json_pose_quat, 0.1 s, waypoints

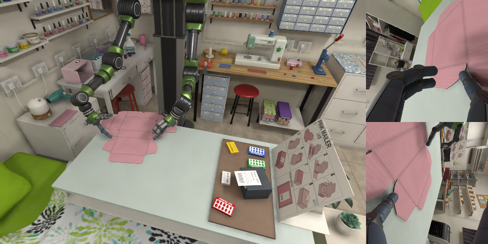R 739 -128 383, 27 90 -34, 9 32 94, 126, tips 0 -62 146, 12 104 128, -12 104 128. L 717 125 384, 77 -55 -32, -44 -11 -89, 43, tips 0 68 146, 12 8 133, -12 8 133. Base. Camera 1513 447 1156, -76 -15 -63, -21 98 2
{"right": {"position": [0.739, -0.128, 0.383], "rotation": [0.083, 0.115, 0.810, 0.570], "gripper": 0.126, "thumb": [0.000, -0.062, 0.146], "index": [0.012, 0.104, 0.128], "middle": [-0.012, 0.104, 0.128]}, "left": {"position": [0.717, 0.125, 0.384], "rotation": [0.171, -0.492, 0.644, -0.560], "gripper": 0.043, "thumb": [0.000, 0.068, 0.146], "index": [0.012, 0.008, 0.133], "middle": [-0.012, 0.008, 0.133]}, "base": [0.000, 0.000, 0.000]}

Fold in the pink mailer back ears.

{"right": {"position": [0.739, -0.128, 0.377], "rotation": [0.082, 0.119, 0.809, 0.570], "thumb": [0.000, -0.064, 0.145]}, "left": {"position": [0.717, 0.125, 0.383], "gripper": 0.042}}
